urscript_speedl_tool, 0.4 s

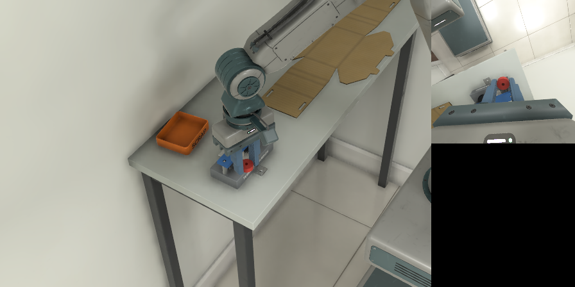R -9 871 806, 0 100 0, -82 0 -57, 26. Camera 961, -6 71 70, 100 8 0

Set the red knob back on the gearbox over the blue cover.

speedl(in_tool([-0.138, -0.075, -0.022, -0.01, -0.01, -1.12]), a=5)
rq_move(252)
